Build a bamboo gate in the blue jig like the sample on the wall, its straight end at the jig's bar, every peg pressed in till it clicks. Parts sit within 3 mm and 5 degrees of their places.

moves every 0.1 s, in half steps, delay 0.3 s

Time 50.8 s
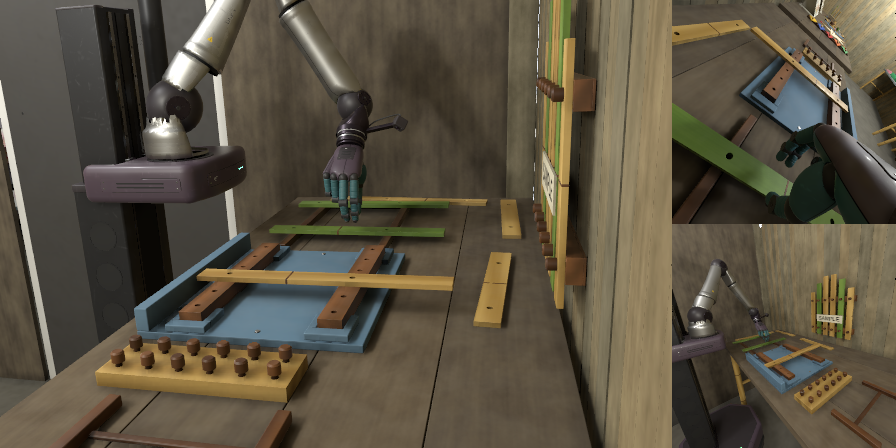C516 R501582559500600500473500404039t515520624i523574626m506574625r490540566l479539559e460455599

R498536500t500499500e529520489
R496530500
R498522498
hold
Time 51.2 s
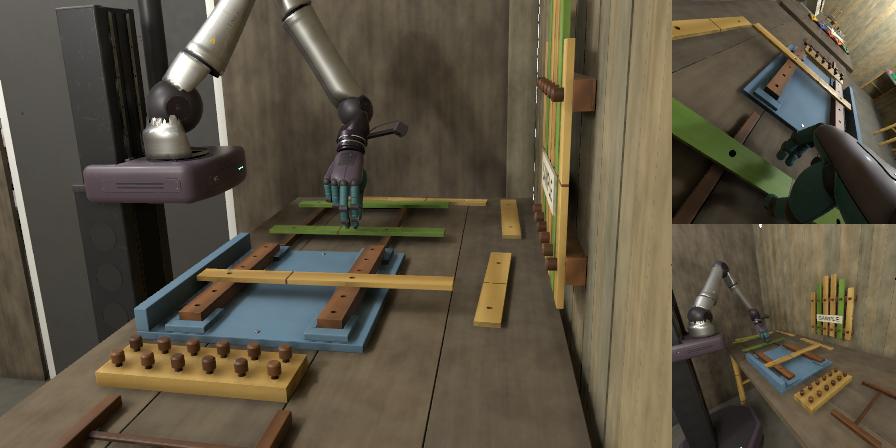C516 R501585559500600500473500404044t515517624i523576626m506576626r490540566l479539559e462457599

hold
R498500500
hold
hold
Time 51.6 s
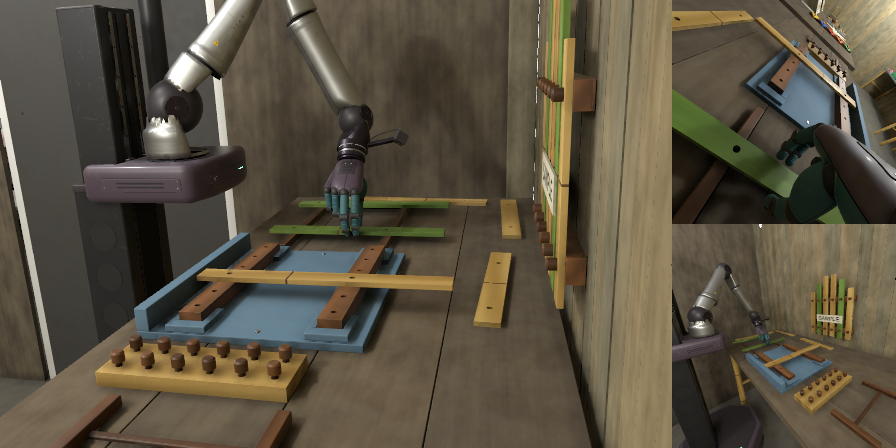C516 R501589559500600500473500404044t515517624i523576626m506576626r490540566l479539559e465460598

Rt500505500i500494500m500494500
hold
Rt500505500i500494500
Rt500504500i500494500m500494500
Rt500499500i500498500m500497500
Rt500511498i500494498m500495498r500500499l500500499
Rt502523494i499489497m499491496r500500497l500500498
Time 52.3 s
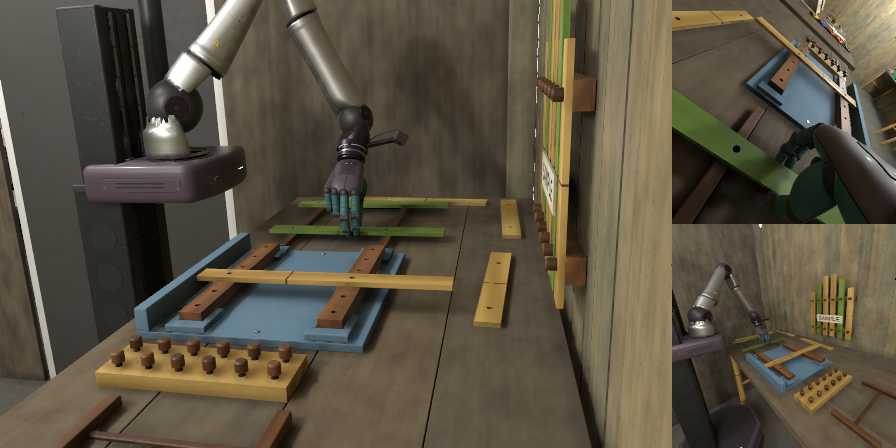C516 R501589559500600500473500404035t515521624i524571626m506571626r490540566l479539559e466460598

Rt503533489i498485495m499487494l501500497
R498494500t503531490r500500497
R498484498t503531489i498484495m500485494r500500497l501501497
R496466498t503531490
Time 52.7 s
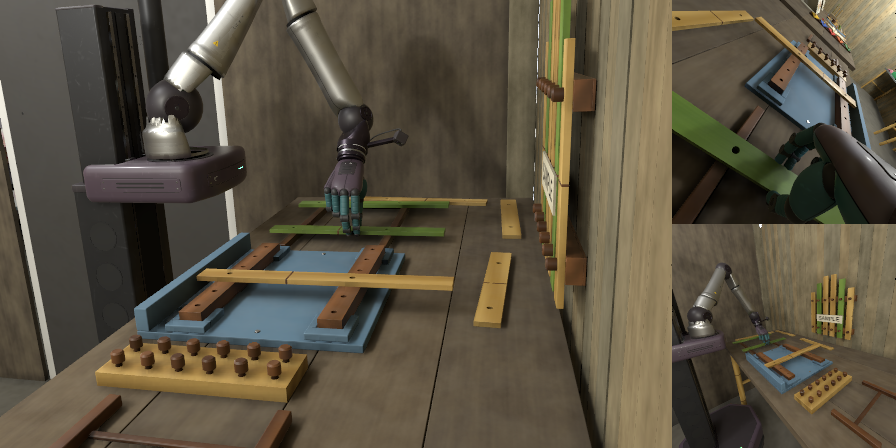C516 R501589559500600500473500404032t515521624i524568625m507569625r490540565l479539559e466460598

R496448496r500500497l500500498
R494440485r500501497l500500498
R492442467
R486456446
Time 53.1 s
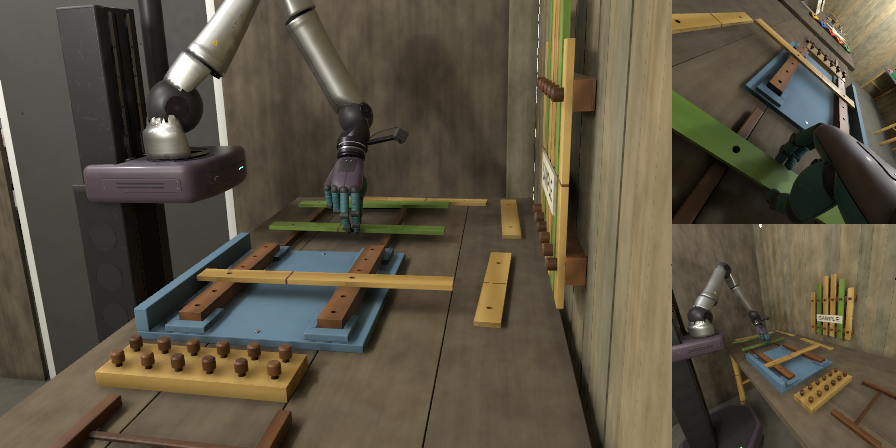C516 R501588559500600500473500404030t515523624i524568625m506568625r490540561l479540555e464458597

R482472427r500501498l500501498
R476486409e493490471
R473494390500498500500e502496468
R470498378r500501499l500501499e505500460
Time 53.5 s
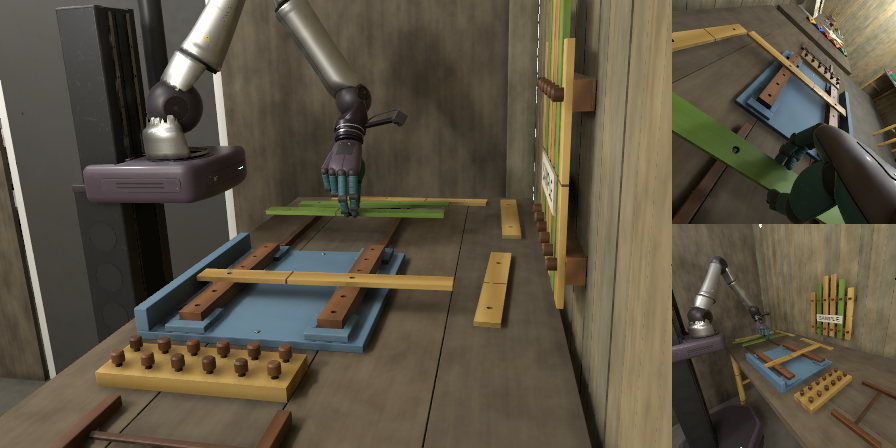C516 R500579556500600500473500404030t515523624i524568625m507568625r490541558l479540553e457452593

R465498367e508502453
R466498363e510506447
R466498361e515508443
R466498361e515510439
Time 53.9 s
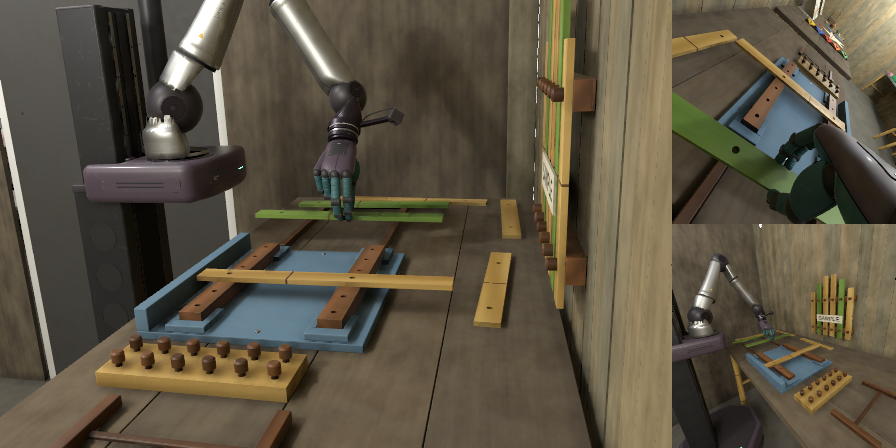C516 R497576541500600500474500404030t515523624i524568625m507568625r490541556l478541551e457451587

R464498361e516512435
R464498361e512516431
R466498361e509518425
R466498361498498500500e505520420
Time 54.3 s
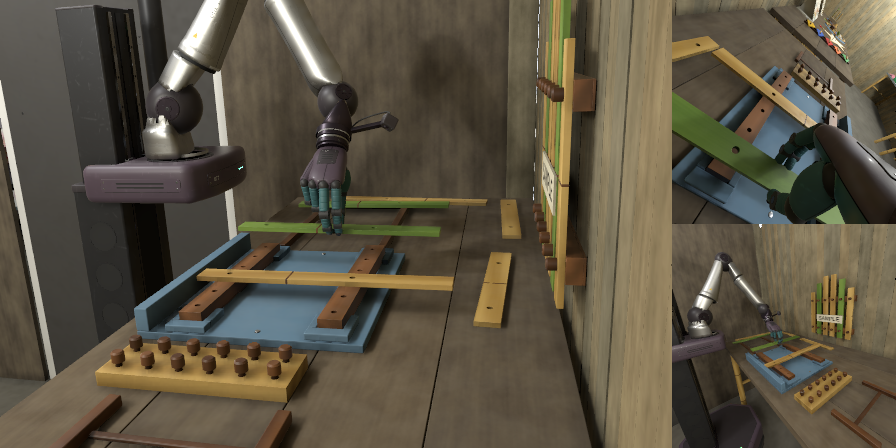C516 R492576518500600500474500403030t515523624i524568625m507568625r490542556l478542551e459452577

R466498361e502520416
R467498369e498522417
R470498382e493522423
R473498400e492520435
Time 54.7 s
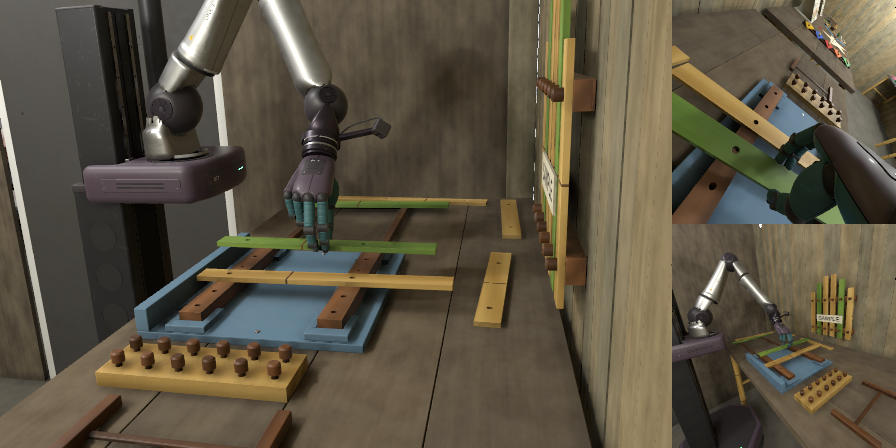C516 R486576492500600500474500403030t515523624i524568625m507568625r490542556l478542551e460455565

R479498421e490516446
R485506442e497516459
R490516463e505520470
R494522479e512520481
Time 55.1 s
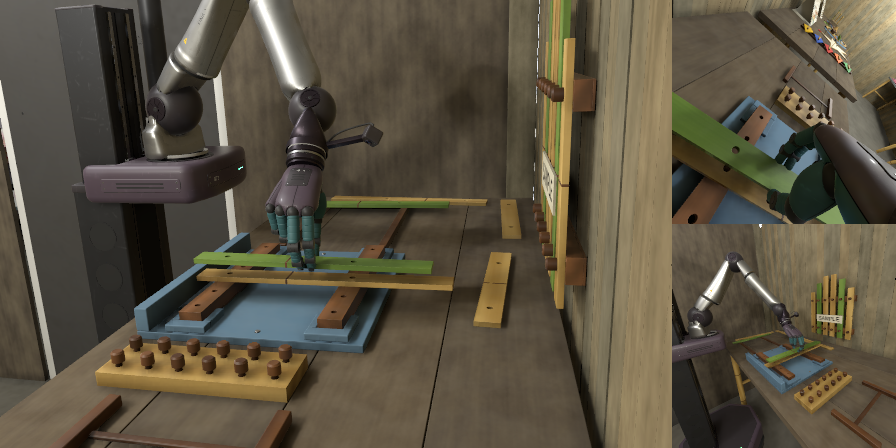C516 R481576471500600500475500403030t515523624i524568625m507568625r490542556l478542551e459458551

R497520492e513516489
R496512498t504531489m499486495r500501500e511510495
Re506506499
hold
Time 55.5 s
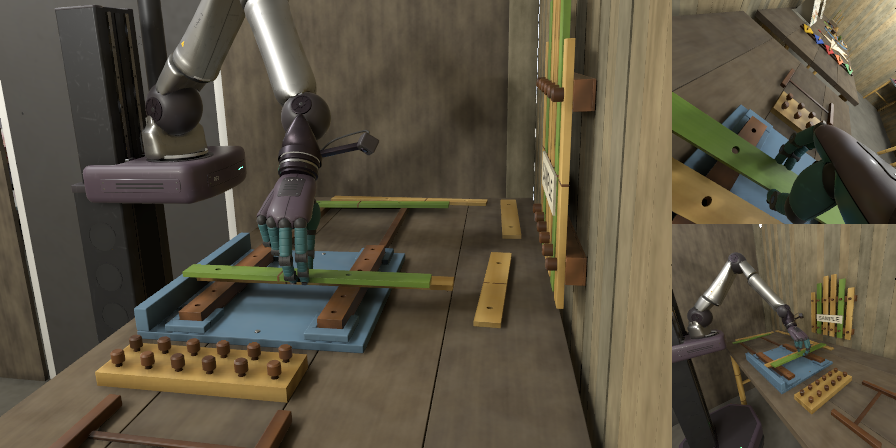C516 R479579463500600500475500403030t515523624i524568625m507568625r490542556l478542551e460461545

hold
hold
hold
hold
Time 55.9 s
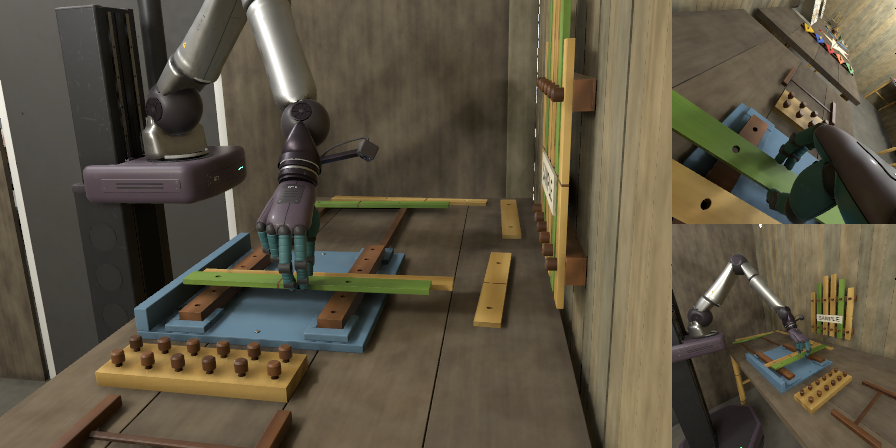C516 R479581462500600500475500403030t516523624i524568625m507568625r490543556l478542551e461463545

R500498502
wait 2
R492502503
R485508504
R485512504502500500500
R490514503
R494512501
R496512502
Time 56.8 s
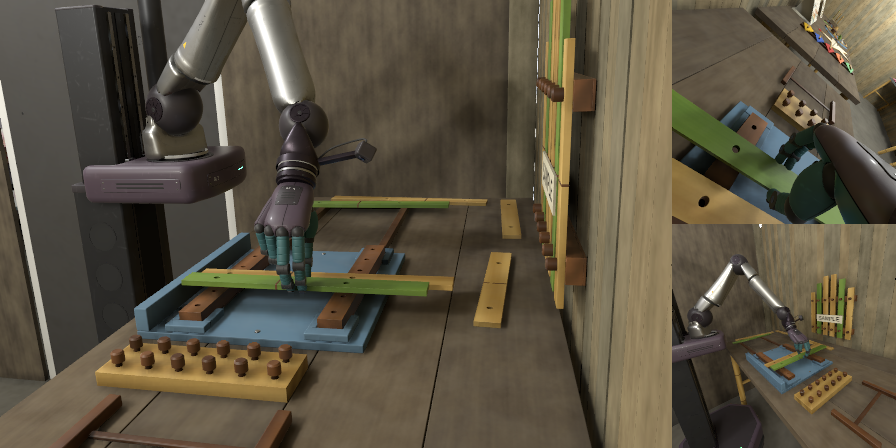C516 R478581463500600500475500403030t516523624i524568625m507568625r490543556l478542551e461463545

hold
hold
hold
hold
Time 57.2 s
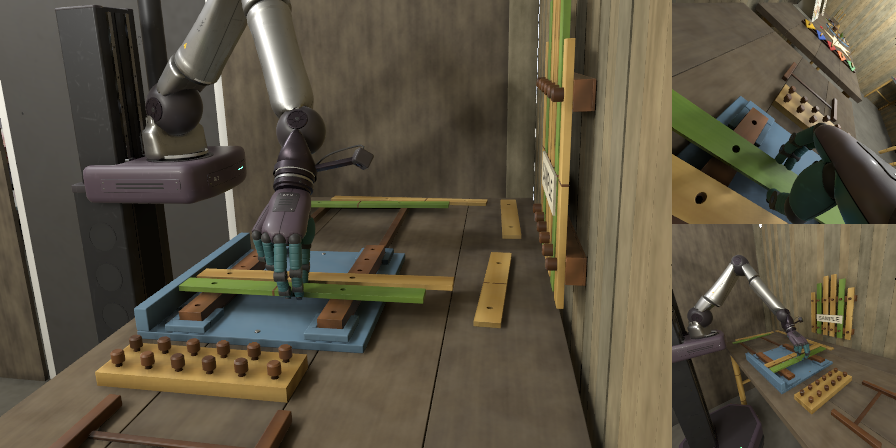C516 R477584463500600501475500403030t516523624i524568625m507568625r490543556l478542551e462464544

R500500500t502516496i499492498m499492498
Rt499500500i500499500m500499500
Rt500498500i500502500m500502500
Rt500496500i500504500m500504500
Ri500504500m500504500
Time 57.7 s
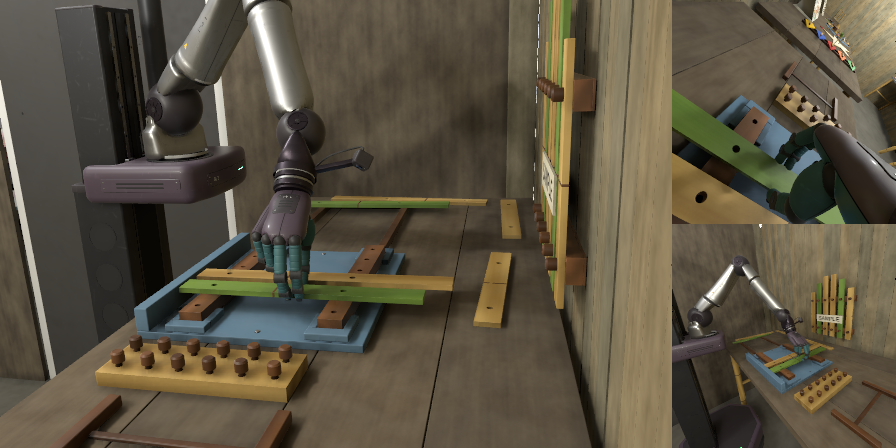C516 R477584463500600501475500403030t516523624i524568625m507568625r490543556l478542551e462464544

hold
Rr500499502l500499501
Rt499500500m500501500r500499504l501498505
R498490502t499501500r500497505l500499504
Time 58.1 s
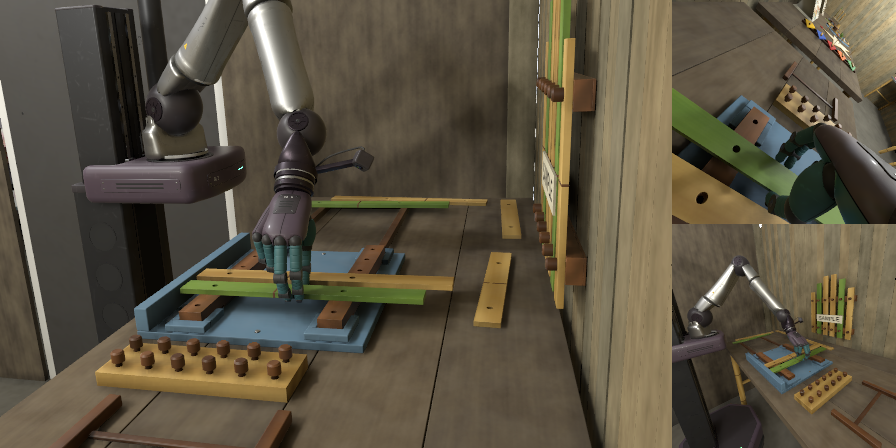C516 R477584463500600501475500403038t516519624i524572625m507572625r490543556l478542551e462464544

R498478502r500498506l500499503
R498462502r500500504l501498503
R498446500r500501504l501498503e470468515
R498440500r500500502
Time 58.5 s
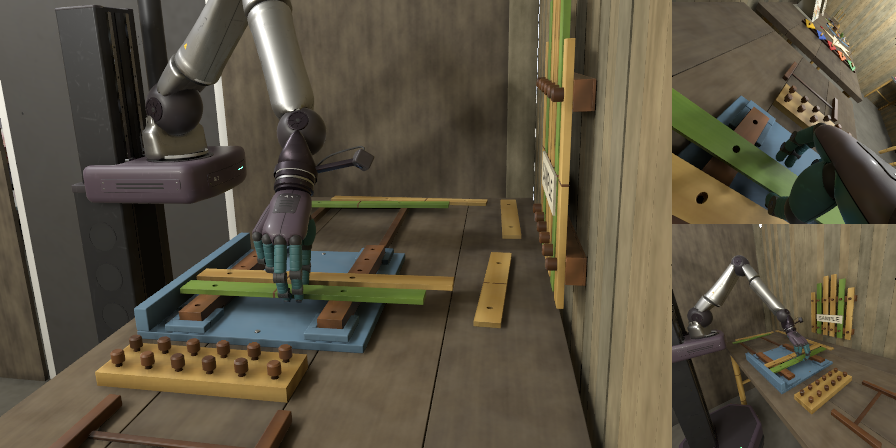C516 R477584463500600501475500403039t515519624i524573625m507574626r490541560l478540555e462464544

R500446502r500500502
R500462502r500499501l500501501
hold
Rl500501501
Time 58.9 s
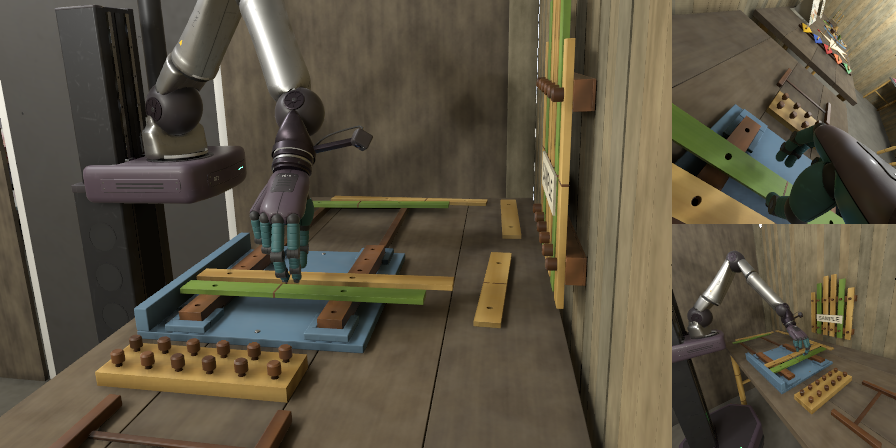C516 R477575463500600500475500403039t515519624i524573625m507574626r490541565l479538558e457460546

Rl500500501
hold
hold
Rt500499500i499502500m499499499
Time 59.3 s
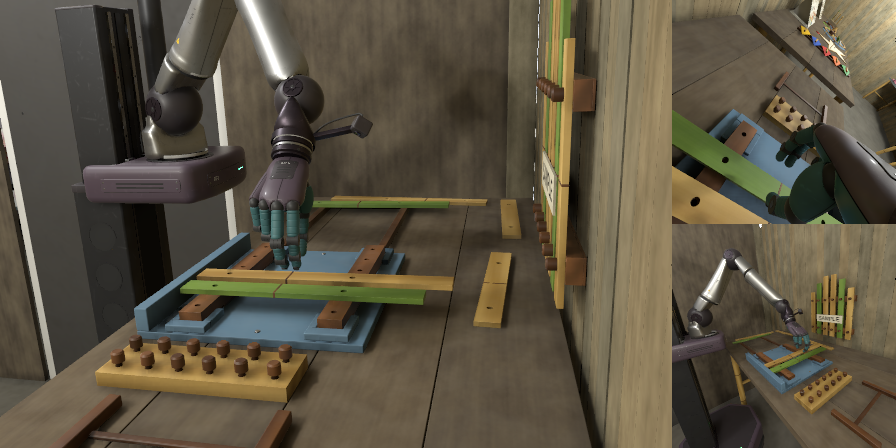C516 R477572463500600501475500403039t515519624i524573625m507574626r490540566l479539559e454457547

Rt500493502i498510502m499490495
Rt500481501i496520501m498478479
Rt500475500i493527499m500472461
Rt500476497i494521497m501481457
Ri495512497
Rm500498490
Rm500500496
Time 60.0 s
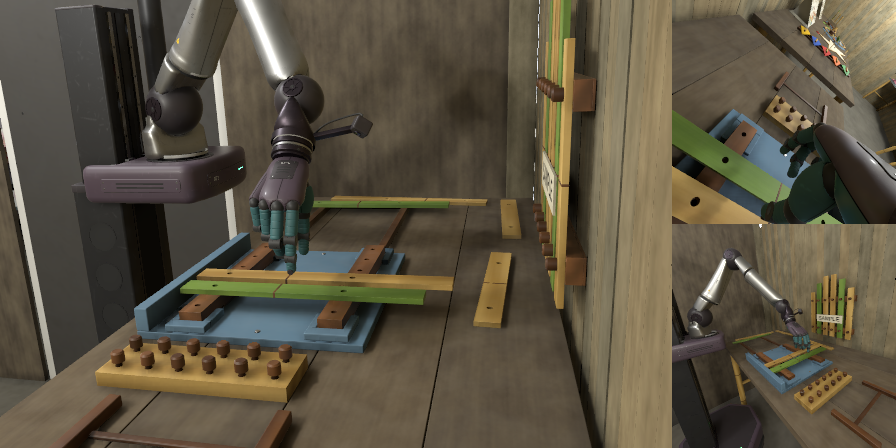C516 R477572463500600501475500403054t515503626i520593627m505551604r490540566l478539559e454457547

hold
Ri500501500
hold
hold
R510498503500494498500t500506501i500497501
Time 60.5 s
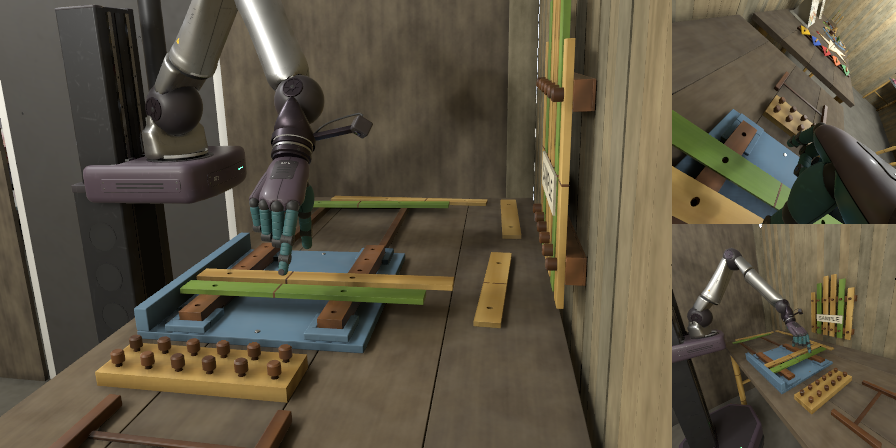C516 R477572463500600501475500403071t515488623i515605624m506544575r490540566l478539559e454457547

R525498507500484498500t500516501i500488501
R547500514498472500500t500517497i500488501
R566500520498460500500t500514493i500489498
R590502527500446500500t501513485i500490489
R607502531500436500500t501510486i501487482
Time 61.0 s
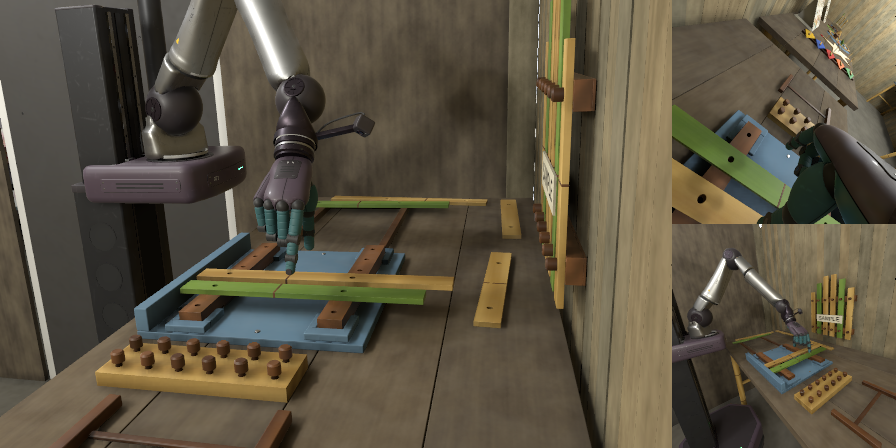C516 R479572464500600501480501402056t515498624i515596626m506544574r490540566l478539559e454457547

R619502534500428500500t500505491e496506481
R627502537498424498500t500502496i500497493
R631500537498422498500t500503498i499501502
R633502538500420498500t501508498i500496503m500500498r500501498l501501499
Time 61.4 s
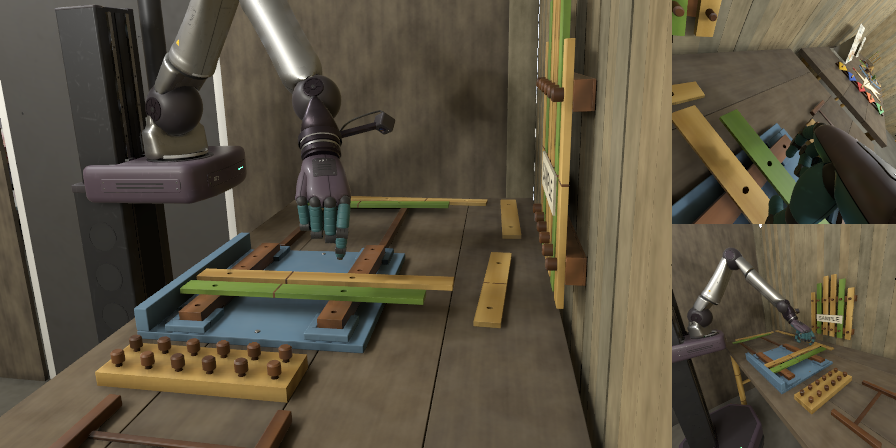C516 R495572468499600500511500401031t516515609i516579612m506544574r490540566l478539559e454457546

R633502538500420498500t500501501i500498499m500499500r499500500l501500500
R631500535500422498500t500498500i501499497m500500501
R627498535498424496500m500500501r500500501l500500501
R619498532498428496500i500501499
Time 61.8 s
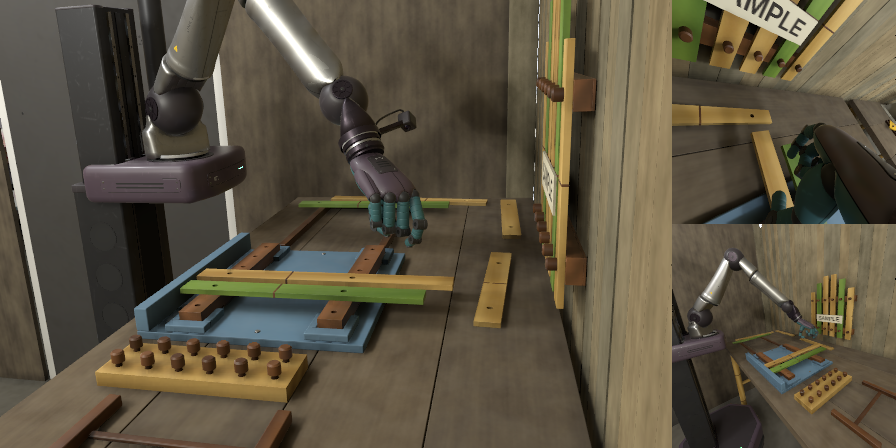C516 R517573474499600500554501416025t516520606i516577611m506544573r490540565l479539559e452459539

R608504527500436496500e471612390
R594512521500446498500e482626399
R573532513500460498500e497624421
R556552505500474498500
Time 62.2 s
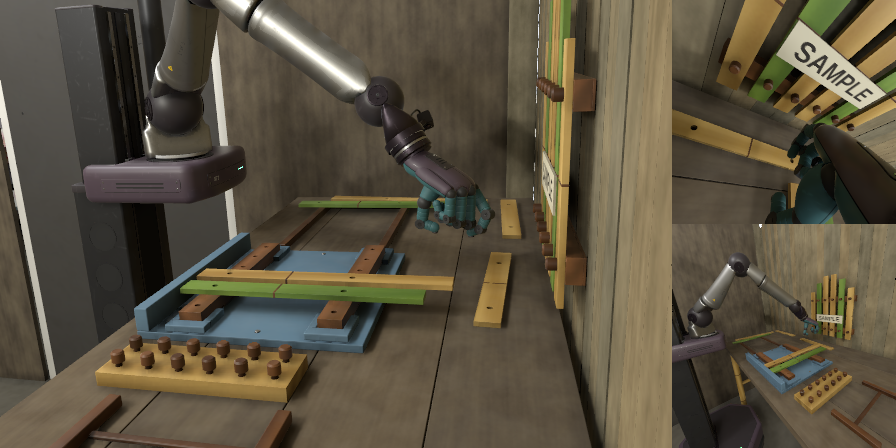C516 R538574480499600499585500447029t516517607i516577608m506544574r490540566l479539560e445470521

R536560500
R522554501
R512538501500498498500
R506522501
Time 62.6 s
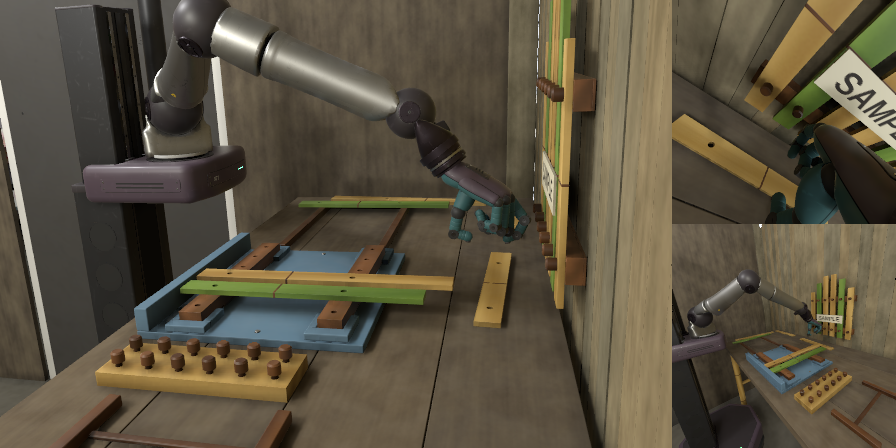C516 R550579482500600499594500466029t516517607i516577608m506544574r490540566l479539560e444490507

R502510500
hold
hold
hold
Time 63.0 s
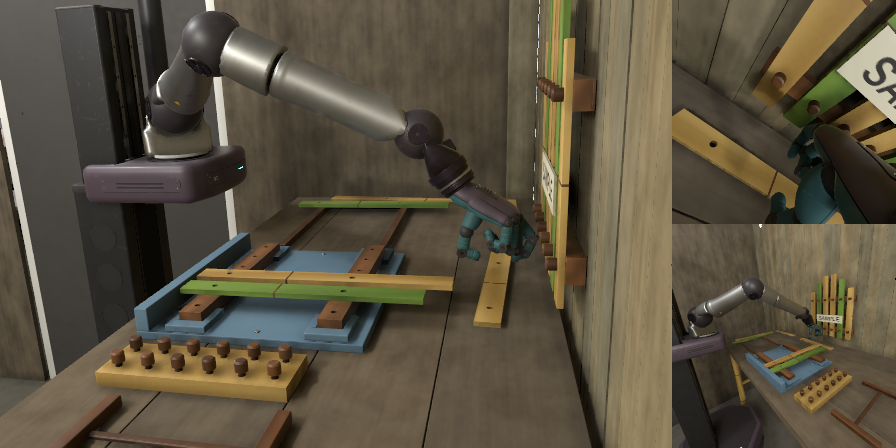C516 R553587482500600500595500469029t516517607i516577608m506544574r490540566l479539560e447497505

R498508502
R498520502
R496534502
R496540502
R496538502
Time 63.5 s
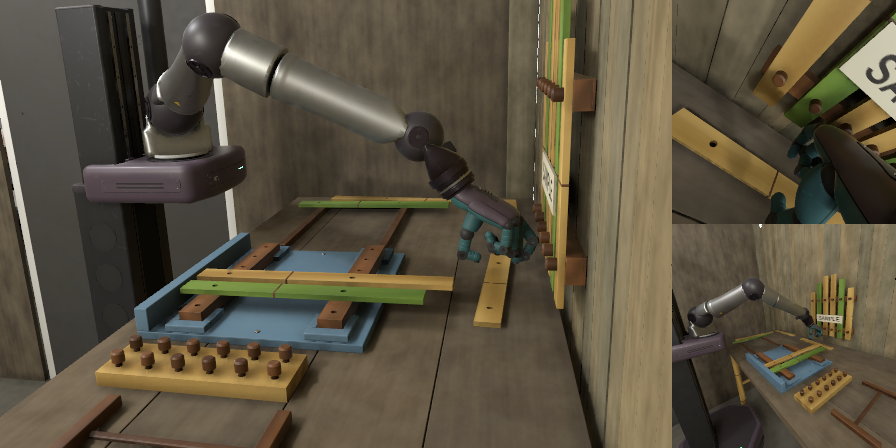C516 R553588482501600500595499469029t516517607i516577608m506544574r490540566l479539560e448498505

R498530502
R500520502
R500516504
hold
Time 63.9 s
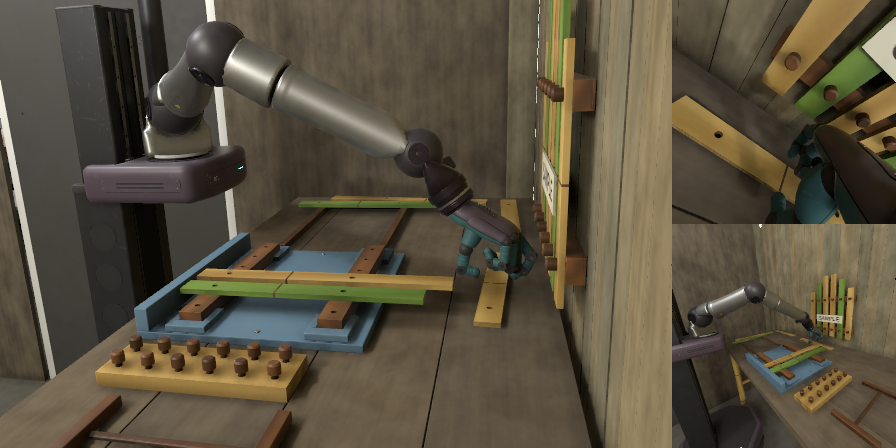C516 R553594482501600500595499469029t516517607i516577608m506544574r490540566l479539560e449501505

hold
hold
hold
R498502500
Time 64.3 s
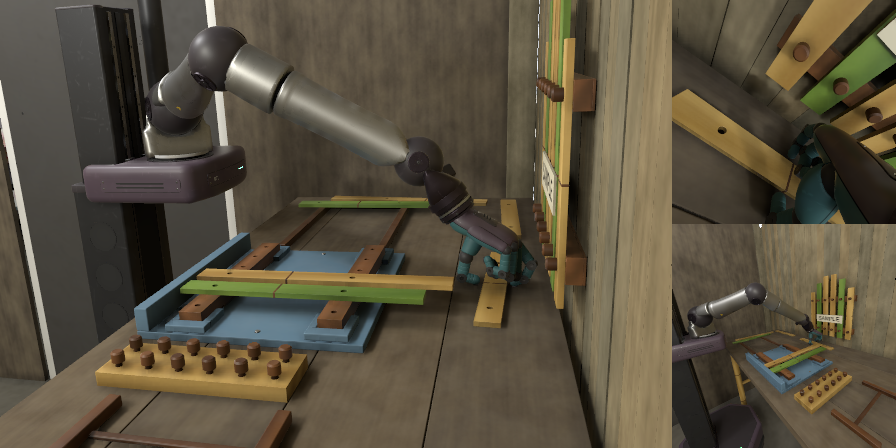C516 R553597482501600500595499469029t516517607i516577608m506544574r490540566l479539560e449503505

R498504500
hold
hold
Rt501505500i501495500
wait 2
Rt500503500i500495500
Ri500495500
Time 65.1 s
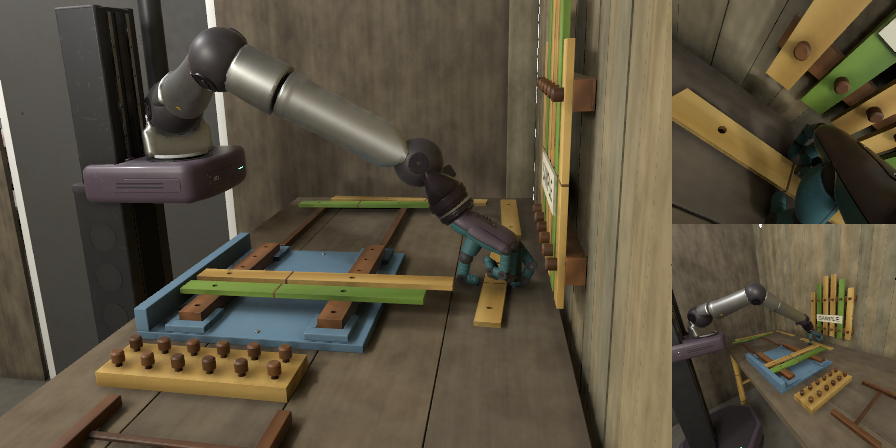C516 R553597482501600500595499469028t516517607i516576608m506544574r490540566l479539560e450503504

Rt500502500
Rt499499500i500499500
Rt500504499i501495498m500500498r500500498l500500498
Rt500509497i501491496m500500497r500500497
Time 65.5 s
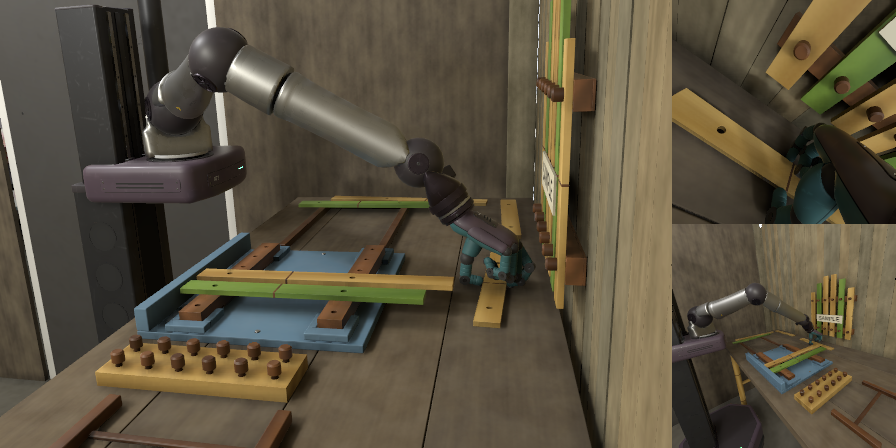C516 R553597482501600500595499469020t517522606i517570607m506544574r490540566l479539560e450503504

Rt501510497i502490496m500500497l501500497
Rt501512497i502488496m500500497r500500497
R498496502m500500497r500500497l501501497
R498492502m500500497
R498488502m500500497r500500497l500500498
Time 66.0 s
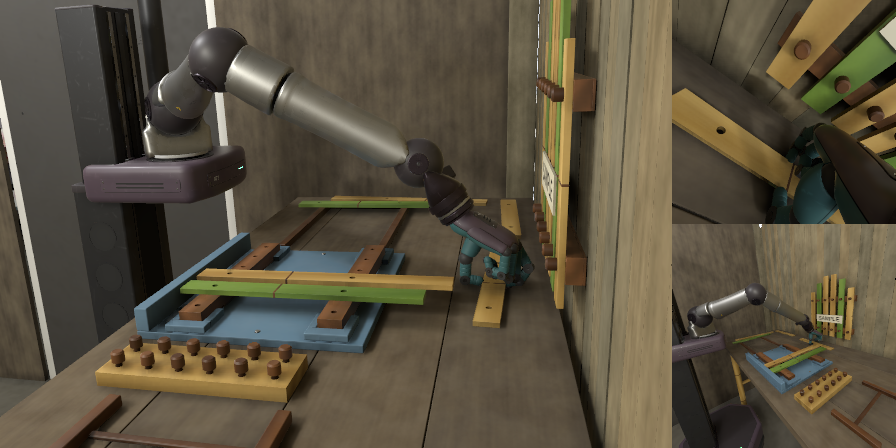C516 R553597482501600500595499469019t517522606i517569607m506544572r490540563l479539558e450503504

R498480502m500500497l500500498
R494470503m500500497r500501497l500500498e495476505
R492460503
R487448505m500500497r499501498l500501498
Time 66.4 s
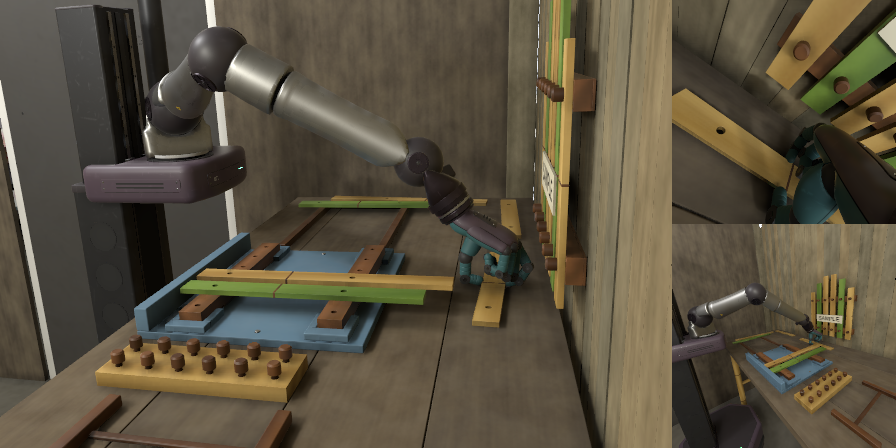C516 R553597482500600500595500469019t517523607i517569608m506544568r490540560l479540555e449503504

R486436502500502500500
R476434501500506500500
R468438496500510500500m500501499r500501499l500501499
R457450491500518502500
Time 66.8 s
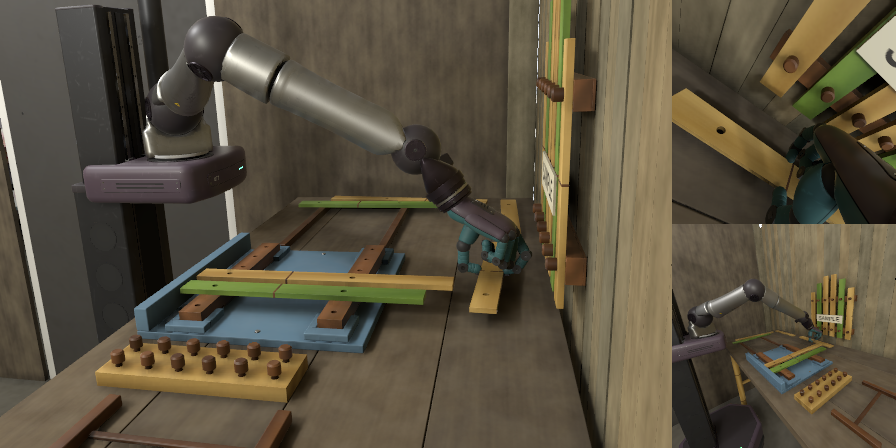C516 R552591482501600500595499469019t517523607i517569608m506544565r490541558l479540552e448498505

R446464484502524502500
R436480478502532502500
R428490476502536502500e492434537
R417496470502544504500
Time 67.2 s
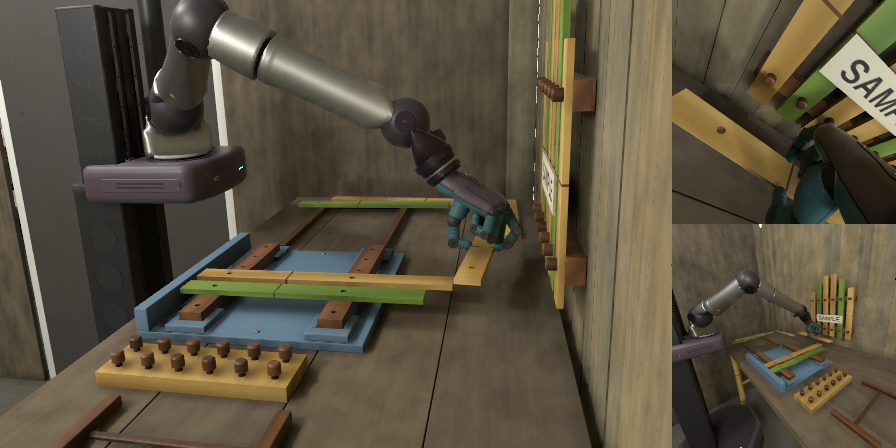C516 R547581482501600500593499464019t517523607i517569608m506545563r490542556l478542551e443489507

R405496465502550504500
R390496459504556504500
R379496454504564504500
R367498448504570504500e502446551
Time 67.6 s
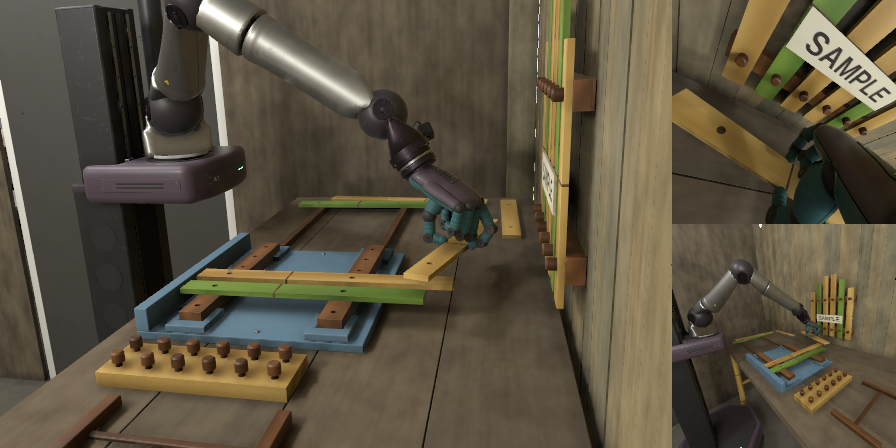C516 R536579478499600501584501446019t517523607i517569608m506545563r490542556l478542551e441478512

R359498445506574503500e501454544
R356498443506576503500e494464534
R359498445506574503500
R369498450504570502500
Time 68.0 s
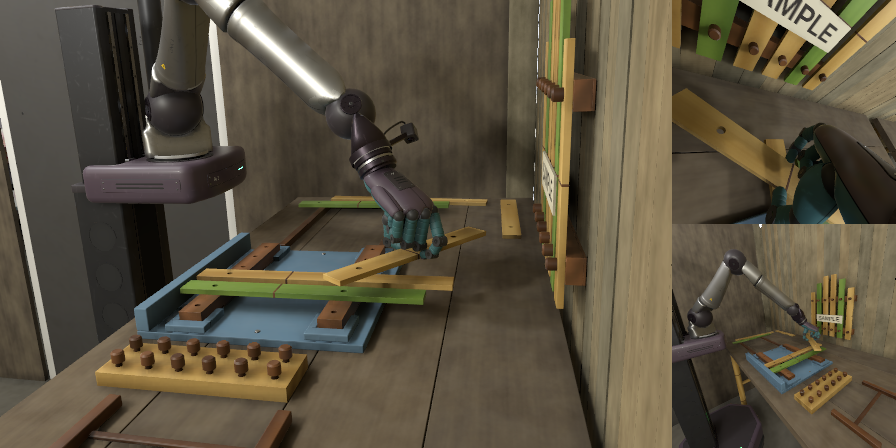C516 R516579470498600504560504420019t517523607i517569608m506545563r490542556l478542551e440468521

R378498456504564502500
R394498461504556502500
R405498465504548502500
R421498471504540500500
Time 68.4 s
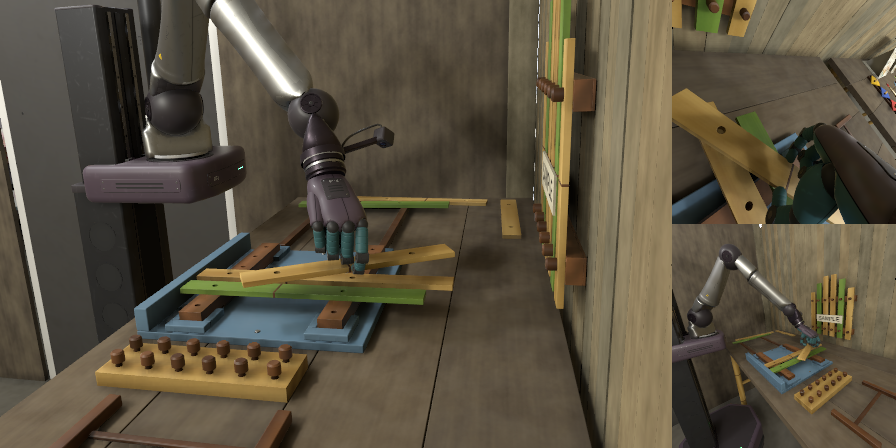C516 R496579462499600507526507404019t517523607i517569608m506545563r490542556l478542551e439462525

R432498476504534500500
R446502480502528500500
R457508485502522500500
R471516491500514500500
